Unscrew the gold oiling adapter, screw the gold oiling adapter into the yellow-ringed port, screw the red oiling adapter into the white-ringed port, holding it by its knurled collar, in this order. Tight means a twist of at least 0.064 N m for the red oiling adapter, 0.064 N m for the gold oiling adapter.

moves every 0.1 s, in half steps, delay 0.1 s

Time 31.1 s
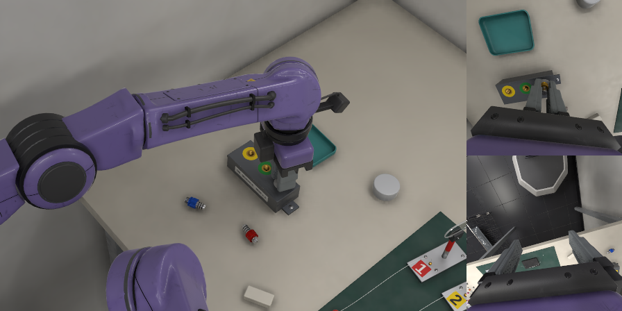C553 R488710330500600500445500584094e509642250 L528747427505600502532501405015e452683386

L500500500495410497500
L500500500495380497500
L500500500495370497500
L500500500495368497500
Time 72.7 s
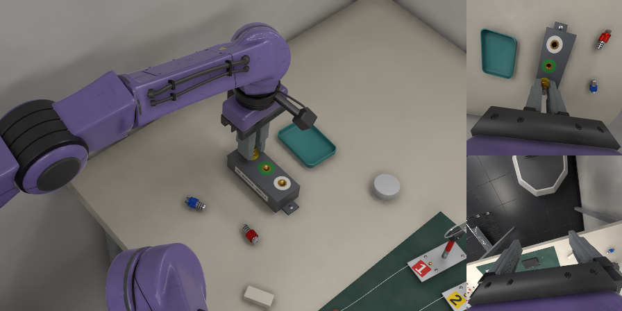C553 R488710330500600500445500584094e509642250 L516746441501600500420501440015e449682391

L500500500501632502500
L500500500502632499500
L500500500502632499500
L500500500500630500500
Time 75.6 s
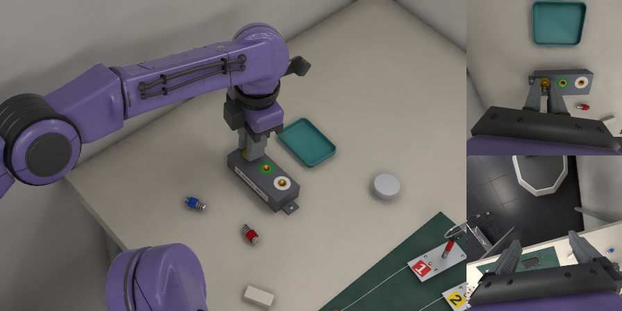C553 R488710330500600500445500584094e509642250 L516746441501600500547500411025e446683394

hold
L500500500500476500500
L500500500500430500500
L500500500500392500500
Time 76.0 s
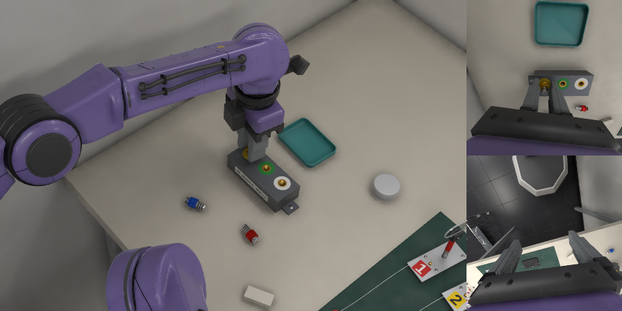C553 R488710330500600500445500584094e509642250 L516746441501600500554500416022e446683394

L500498500500374500500
L500498500500370500500
L500498500500368500500
L499500498500368500500
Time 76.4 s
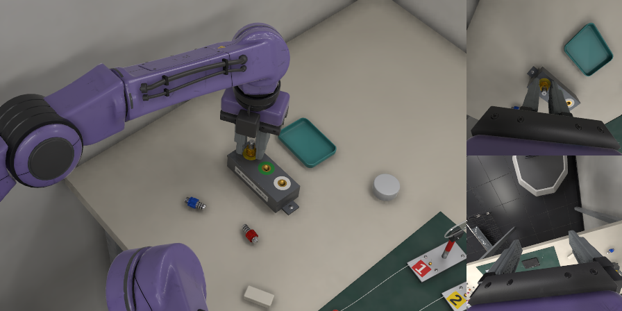C553 R488710330500600500445500584094e509642250 L516746441500600500598500479022e447683394

L499500498500368500500
L499500498498368501500
L500500500498368499500
L498500501500370500500
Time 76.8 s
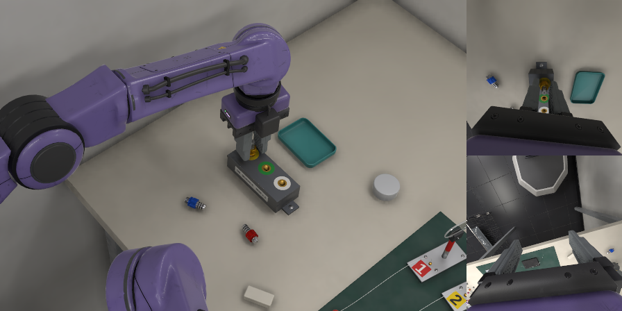C553 R488710330500600500445500584094e509642250 L516746441500600500581500559022e447682393

L498500501500370500500
L500500500500368500500
L500500500500368500500
L500500500498368501500
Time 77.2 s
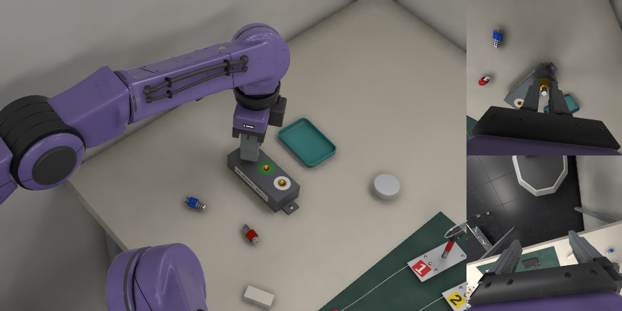C553 R488710330500600500445500584094e509642250 L516746441500600500511499599022e447682392

L500500500498370499500
L500500500499370498500
L499500498500368500500
L500498500500368500500
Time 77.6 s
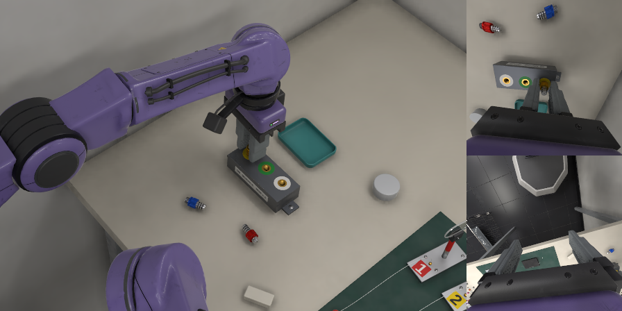C553 R488710330500600500445500584094e509642250 L516746441501600500434500575022e448682392

L500500500500368500500
L500500500500370500500
L500500500500370500500
L500498500499368498500
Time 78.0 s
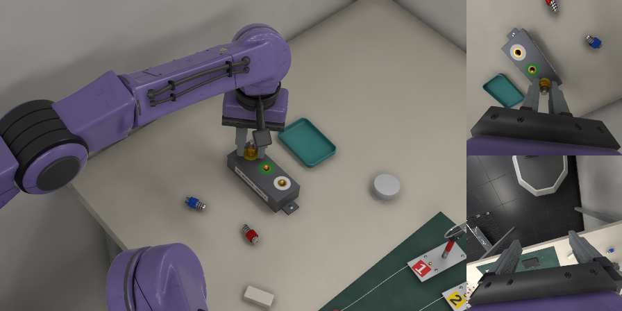C553 R488710330500600500445500584094e509642250 L516746441500600501400500501022e448683391

L500498500499368498500
L500498500499368498500
L500500500500368500500
L500500500500394500500
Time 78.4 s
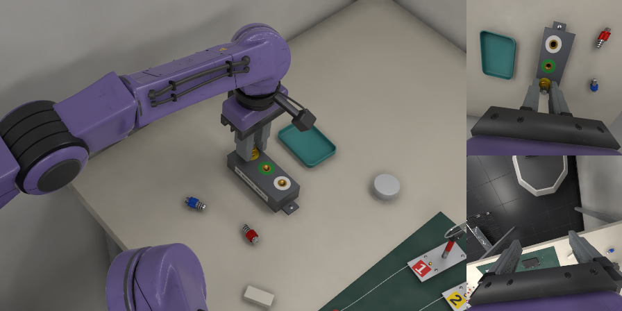C553 R488710330500600500445500584094e509642250 L516746441501600500432501426022e449682391

L500502500500438500500
L500500500
hold
hold
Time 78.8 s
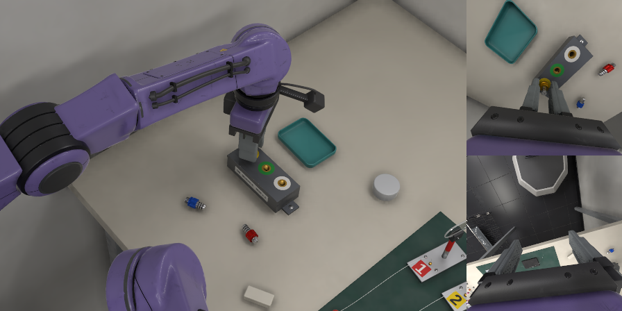C553 R488710330500600500445500584094e509642250 L516746441500600501465501406022e449683390

L500500500500500500489
hold
hold
hold
L500500500500508500495
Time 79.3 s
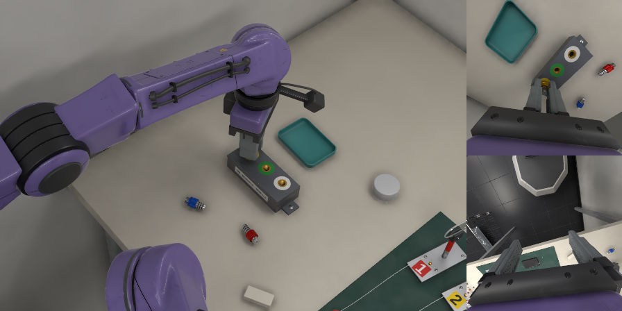C553 R488710330500600500445500584094e509642250 L516746441500600501465501406015e449683390

L500500500500548500500
L500500500500592500500
L500500500500620500500
L500500500500628500500
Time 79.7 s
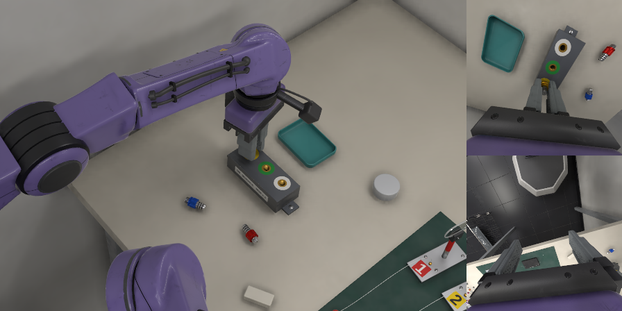C553 R488710330500600500445500584094e509642250 L516746441500600501434501425015e449682390

L500500500500630500500
L500500500500632500500
L500500500500632500500
L500500500501632502500e503504495
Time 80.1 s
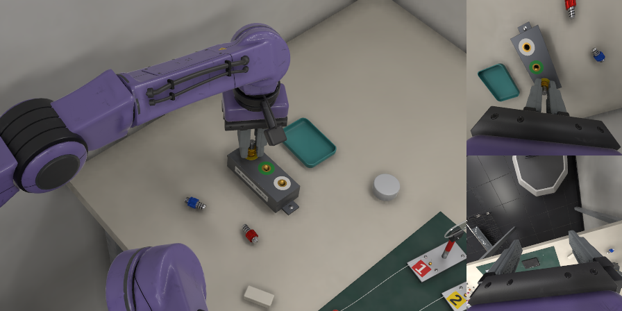C553 R488710330500600500445500584094e509642250 L516746441501600500400501498015e448682391

L500500500502632501500
L500500500502632501500
L500500500500632500500
L500500500500630500500
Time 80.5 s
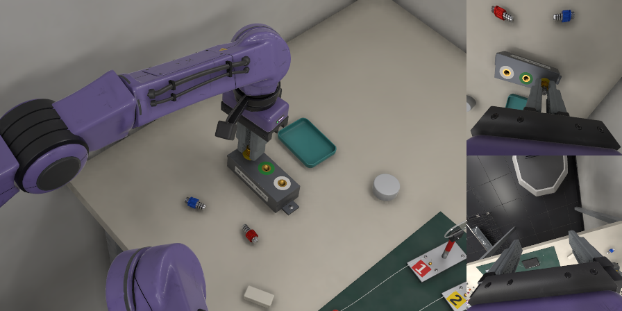C553 R488710330500600500445500584094e510642250 L516746441500600501432500573015e449682391

L500500500500630500500
L500500500500632500500
L500500500500632500500
L500500500502632499500
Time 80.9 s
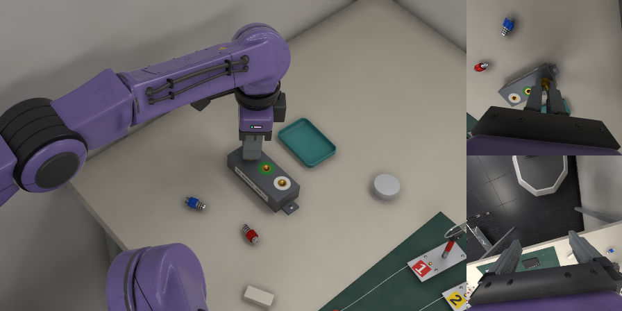C553 R488710330500600500445500584094e509642250 L516746441500600500509500600015e448683392

L500500500502630499500
L500500500502632499500
L500500500500632500500
L500500500500632500500
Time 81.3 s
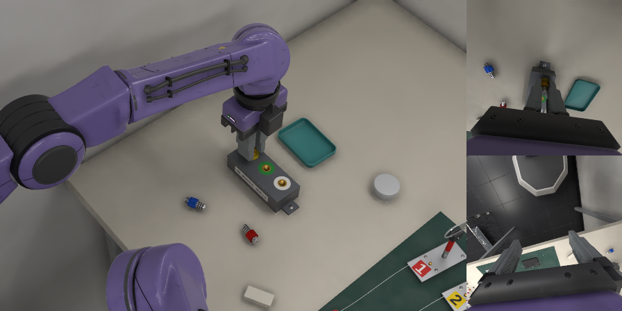C553 R488710330500600500445500584094e509642250 L516746441501600500580500560015e448682392

L500500500502630499500
L500500500502630499500
L500500500502632499500
L500500500500632500500
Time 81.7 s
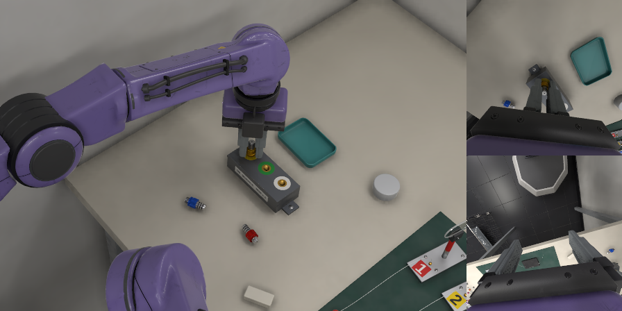C553 R488710330500600500445500584094e509642250 L516746441500600500598500482015e447682393

L500500500500632500500
L500500500500624500500
L500500500500584500500
L500500500500540500500
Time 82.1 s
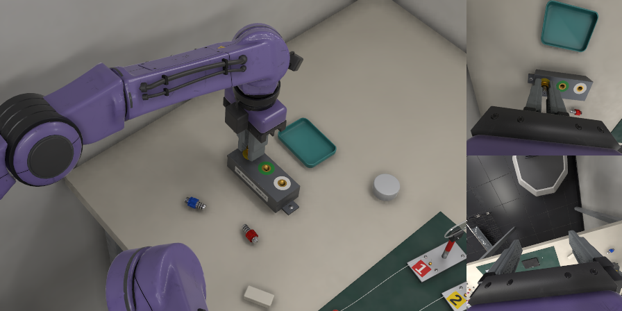C553 R488710330500600500445500584094e509642250 L516747441500600500555500416015e446683394

hold
hold
hold
L500500500500500500510
L500500500500500500507
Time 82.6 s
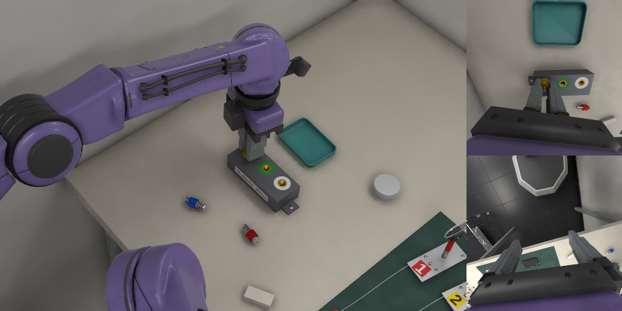C553 R488710330500600500445500584094e509642250 L516747441500600500547500412015e446683394

hold
hold
L500498500500476500500
L500498500500432500500
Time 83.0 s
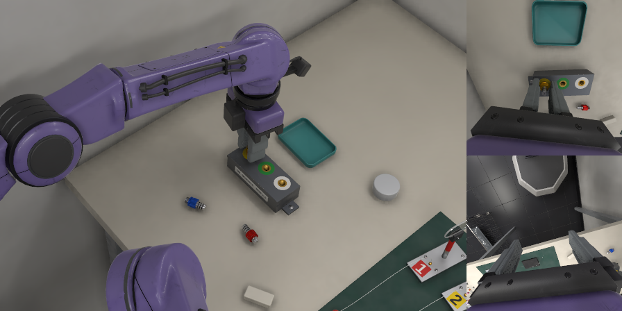C553 R488710330500600500445500584094e509642250 L516747441500600500547500412022e446683394

L500500500500392500500
L500500500500372500500
L500500500500368500500
L500500500500368500500
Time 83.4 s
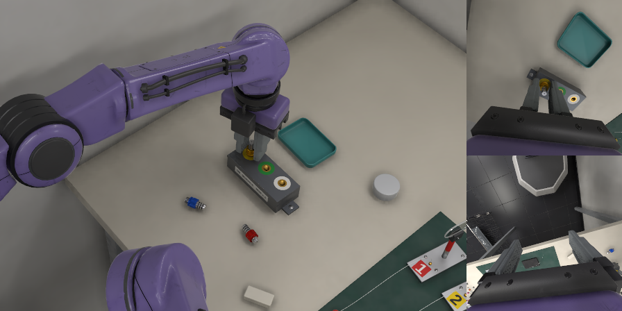C553 R488710330500600500445500584094e509642250 L516747441500600500591500459022e447683394

L499500498500370500500
L499500498500370500500
L500498500500368500500
L500498500498368501500
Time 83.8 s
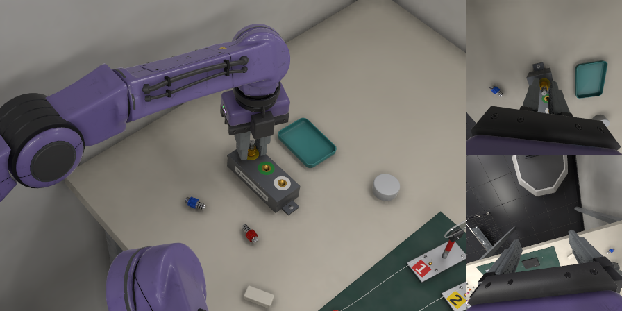C553 R488710330500600500445500584094e509642250 L516747441500600500592499540022e447682393

L500500500498368501500
L500500500500370500500
L498502499500370500500
L498498499500368500500
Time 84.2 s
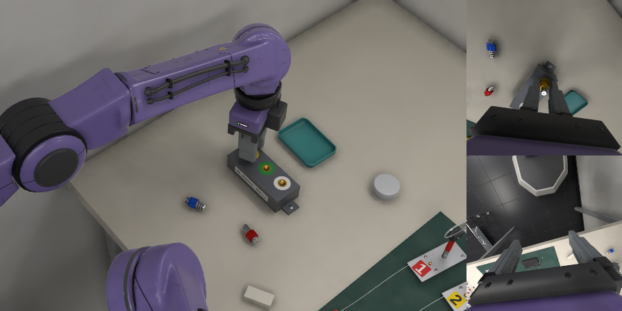C553 R488710330500600500445500584094e509642250 L516747441500600500532500595022e448683392

L499500498499368498500
L500498500499368498500
L500500500500370500500
L500500500498368501500
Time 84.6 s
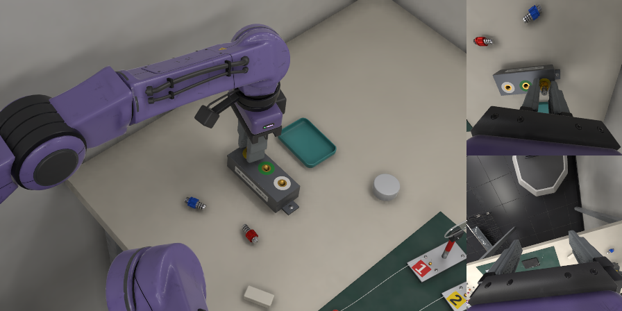C553 R488710330500600500445500584094e509642250 L516746441501600500450500587022e448681392

L500500500498368501500
L500500500499368498500
L500500500500370500500
L500498500500370500500
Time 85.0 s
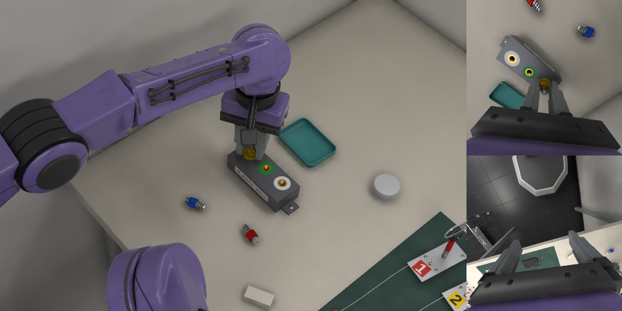C553 R488710330500600500445500584094e509642250 L516747441500600500402500521022e448682391

L500498500500370500500
L500500500499368498500
L500500500499368498500
L500500500500368500500
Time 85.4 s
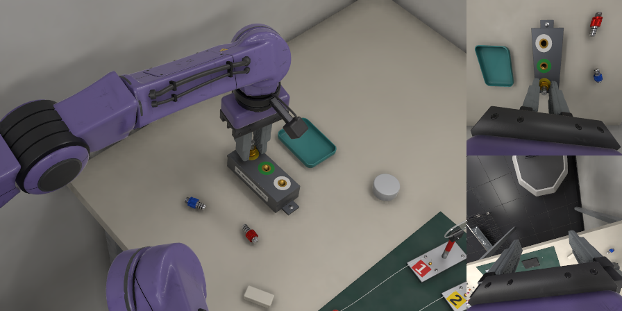C553 R488710330500600500445500584094e509642250 L516747441500600500418501442022e449682391

L500500500500394500500
L500500500500438500500
hold
hold
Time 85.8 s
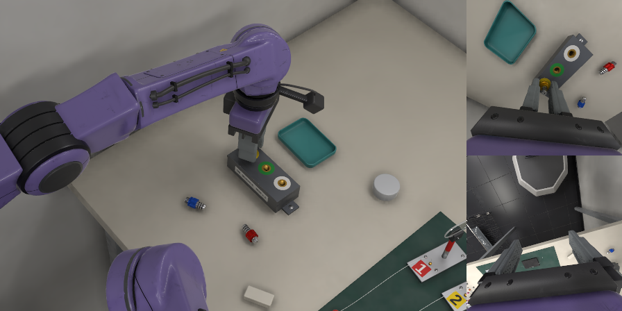C553 R488710330500600500445500584094e509642250 L516746441500600500464500407022e449682390

hold
L500500500500500500489
hold
hold
hold
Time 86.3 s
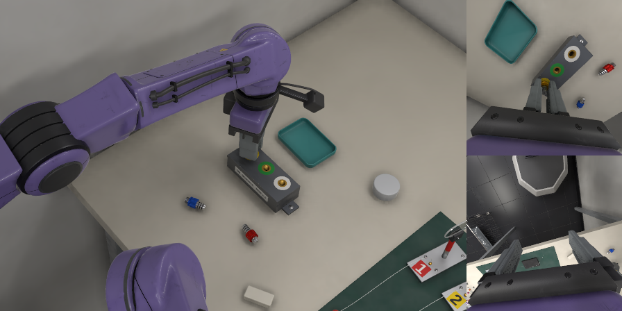C553 R488710330500600500445500584094e509642250 L516746441500600500464501407015e449682390

L500500500500508500495
L500500500500546500500
L500500500500590500500
L500500500500620500500
L500500500500630500500
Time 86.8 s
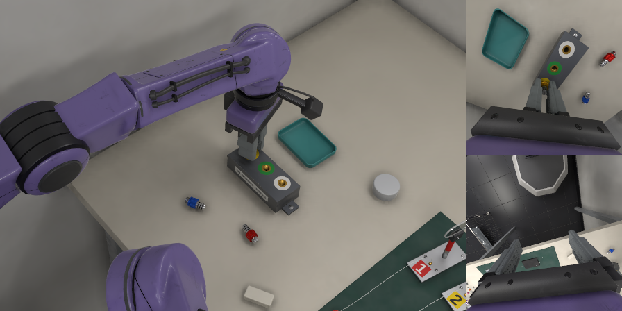C553 R488710330500600500445500584094e509642250 L516746441500600500442501419015e449682390

L500500500500632500500
L500500500500632500500
L500500500500632500500e499506498
L500500500501632502500
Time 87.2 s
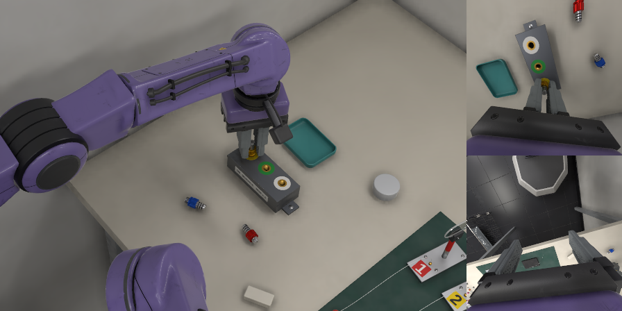C553 R488710330500600500445500584094e509642250 L516746441501600500401501488015e448682391

L500500500502632501500
L500500500502630499500
L500500500502630499500
L500500500500632500500
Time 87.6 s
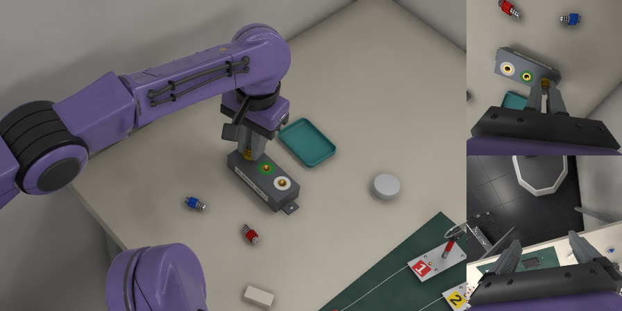C553 R488710330500600500445500584094e509642250 L516746441501600500425500566015e448682391

L500500500501632502500
L500500500500632500500
L500500500502632499500
L498500501500632500500
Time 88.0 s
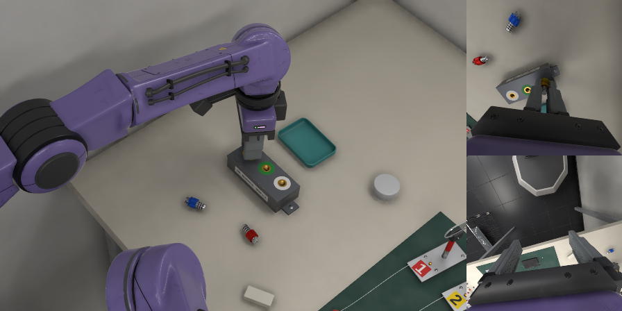C553 R488710330500600500445500584094e509642250 L516746441500600500498500600015e448683392

L498500501502630501500
L500500500502630501500
L500500500502632499500
L500500500500632500500
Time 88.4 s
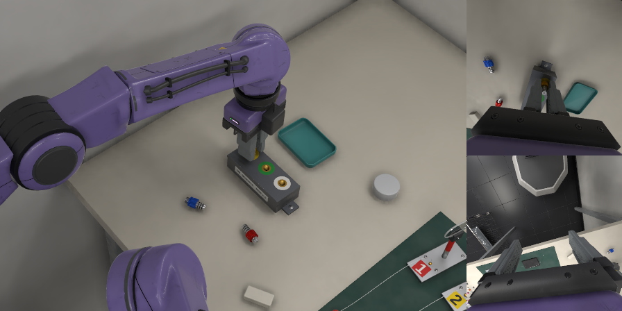C553 R488710330500600500445500584094e509642250 L516746441500600500573500569015e447682393

L500500500500632500500
L500500500500630500500
L500500500500632500500
L500500500500632500500
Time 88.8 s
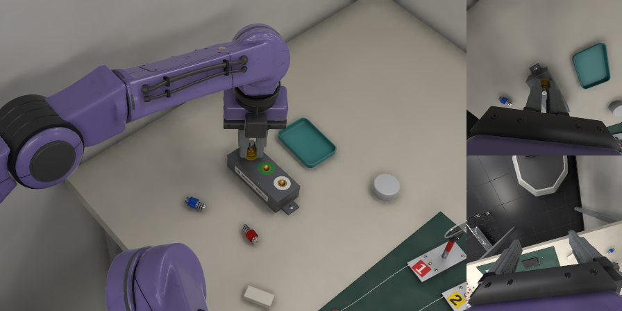C553 R488710330500600500445500584094e509642250 L516747441500600500600500492015e447683393

L500500500500632500500
L500500500502622499500
L500500500502584499500
L500500500500542500500
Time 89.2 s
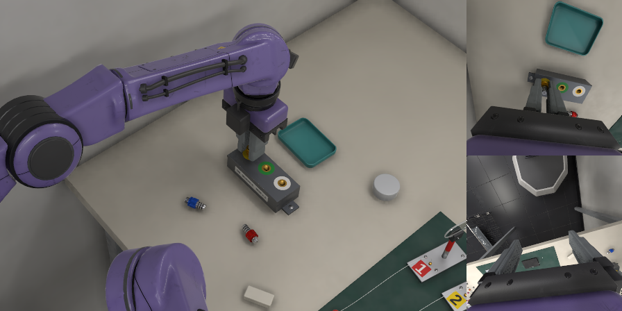C553 R488710330500600500445500584094e509642250 L516747441500600500562500421015e446683394

hold
hold
hold
L500500500500498500510
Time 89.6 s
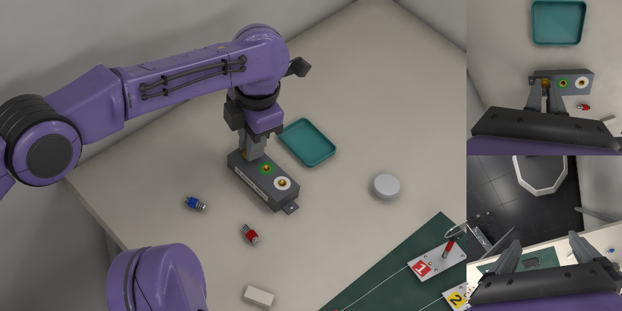C553 R488710330500600500445500584094e509642250 L516747441500600500546500411015e446683394

L500500500500498500507
L500500500500492500500
L500500500500454500500
L500500500500410500500
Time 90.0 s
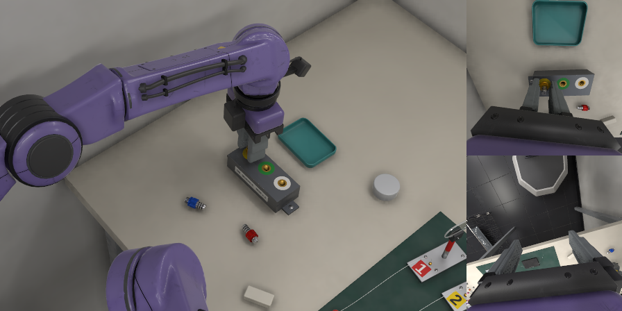C553 R488710330500600500445500584094e509642250 L516747441500600500548500412022e446683394

L500500500500380500500
L500500500500370500500
L500500500500368500500
L500500500500368500500
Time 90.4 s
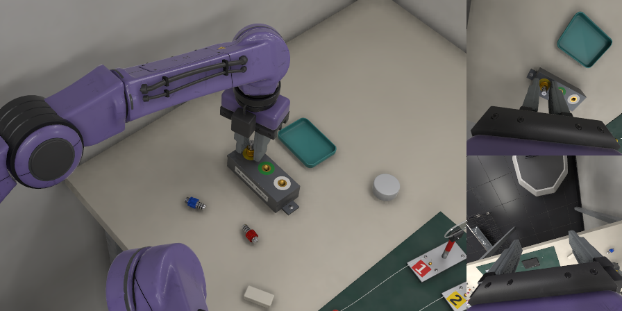C553 R488710330500600500445500584094e509642250 L516747441500600500591500459022e447683394

L500500500500370500500
L498500499500370500500
L499500498500368500500
L498498501500368500500
